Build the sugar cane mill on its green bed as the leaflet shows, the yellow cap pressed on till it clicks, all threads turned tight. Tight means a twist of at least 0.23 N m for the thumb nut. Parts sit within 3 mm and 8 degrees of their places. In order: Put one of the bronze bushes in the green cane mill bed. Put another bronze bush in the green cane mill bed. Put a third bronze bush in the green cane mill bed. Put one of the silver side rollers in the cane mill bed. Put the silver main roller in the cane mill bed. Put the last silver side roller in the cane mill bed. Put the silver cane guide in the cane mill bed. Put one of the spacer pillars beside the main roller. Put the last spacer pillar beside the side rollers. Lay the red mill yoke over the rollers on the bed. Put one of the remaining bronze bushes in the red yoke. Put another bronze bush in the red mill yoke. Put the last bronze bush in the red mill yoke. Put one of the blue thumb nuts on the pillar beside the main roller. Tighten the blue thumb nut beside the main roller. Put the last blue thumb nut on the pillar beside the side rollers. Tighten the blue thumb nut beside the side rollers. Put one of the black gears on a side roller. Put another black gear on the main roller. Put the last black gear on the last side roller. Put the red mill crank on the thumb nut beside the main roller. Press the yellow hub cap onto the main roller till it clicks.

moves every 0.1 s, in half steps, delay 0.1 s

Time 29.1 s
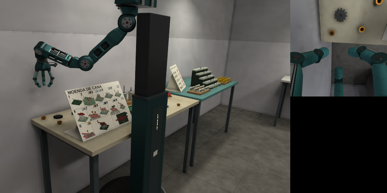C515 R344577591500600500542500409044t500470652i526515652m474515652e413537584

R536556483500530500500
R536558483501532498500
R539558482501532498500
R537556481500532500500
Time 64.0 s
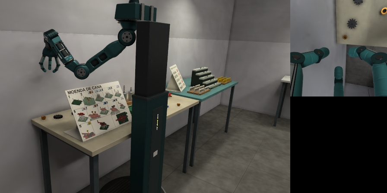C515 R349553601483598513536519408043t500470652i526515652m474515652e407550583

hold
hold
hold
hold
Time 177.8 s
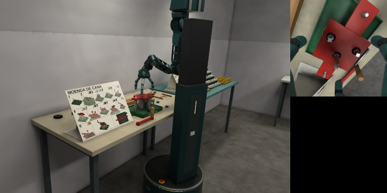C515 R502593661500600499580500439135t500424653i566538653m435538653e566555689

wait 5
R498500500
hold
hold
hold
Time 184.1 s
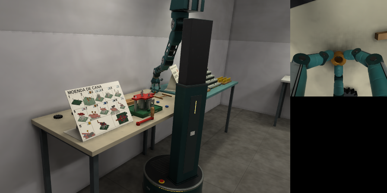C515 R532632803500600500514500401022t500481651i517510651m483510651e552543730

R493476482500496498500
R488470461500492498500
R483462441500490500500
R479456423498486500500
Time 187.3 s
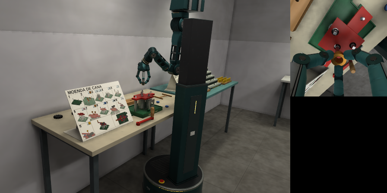C515 R501580659501600500588500452022t500481651i517510651m483510651e562555686

R498514494
R500506500
hold
hold
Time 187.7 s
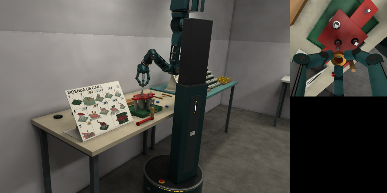C515 R501582656501600500589499454022t500481651i517510651m483510651e561555685

R498510500
R498522500502500502500
R498528500
R500528500
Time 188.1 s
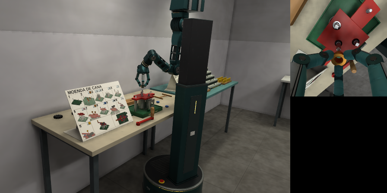C515 R500585656500600500589500454022t500481651i517510651m483510651e562555686

R500528500
R500532500
R500542500
R500548502
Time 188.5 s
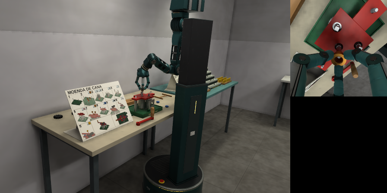C515 R500591656500600500589500454022t500481651i517510651m483510651e564555687

R500544502
R500536500
R500526500
R500516500
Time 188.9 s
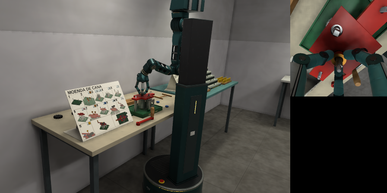C515 R500599656500600500589500454022t500481651i517510651m483510651e566555689

hold
R500504500
hold
hold
R500502500t500516492i481489490m519489490
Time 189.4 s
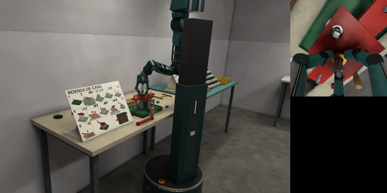C515 R500602656499600500589501454022t500481651i517510651m483510651e566555689

Rt500500499i499500500m501500500
Rt500499500i501500500m499500500
R500500500t500499500i501501500m499501500
R500488500t500499500i501501500m499501500
R500474500t500498500i502501500m498501500
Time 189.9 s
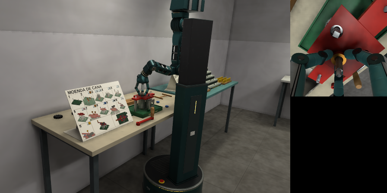C515 R500602656500600500589500454026t500478651i519511651m481511651e566555689

R500460500t500493500i506503500m494503500
R500452500t500493501i506503501m494504501
R500448500
R500450500t500498501
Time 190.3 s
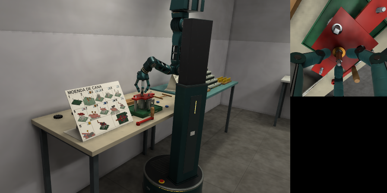C515 R500596656500600500589500454035t500474651i522513651m478513651e565555688

R500456500
R500464500t500499500i501501500
R498480500
R500494500
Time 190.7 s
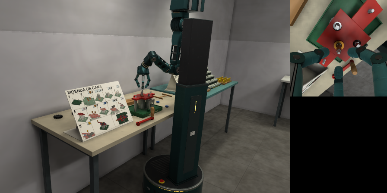C515 R500585656500600500589500454042t500470652i525515652m475515652e562555686

hold
hold
B499500500
B493500500
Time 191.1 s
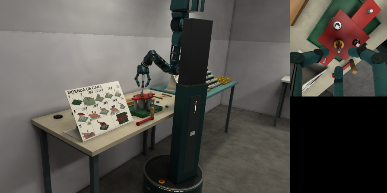C515 R500584656500600500589500454043t500470652i526515652m475515652e562555686

B480500500
B466500500
B454500500
B445500500
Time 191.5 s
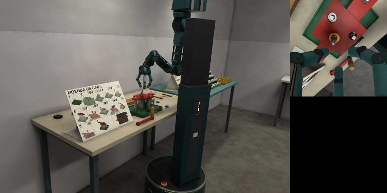C515 R505584649500600500589500454043t500470652i526515652m475515652e566555679

B439500500
B438500500
B441500500
B446500500
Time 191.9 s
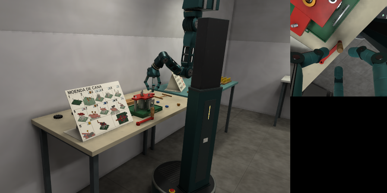C515 R520584626500600500589501454043t500470652i526515652m475515652e580555659

B456500500
B468500500
B482500500
hold
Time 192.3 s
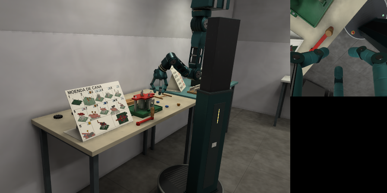C515 R530584611499600501589501454043t500470652i526515652m475515652e591555643

B498500504
B497500510
B495500518
B493500524
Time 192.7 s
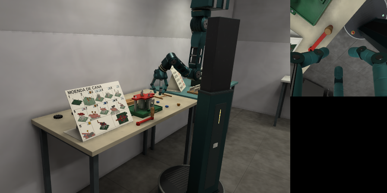C515 R530584611500600500589500455043t500470652i526515652m475515652e592555641

B491500529
B488500534
R498500500 B487500540
B485500546
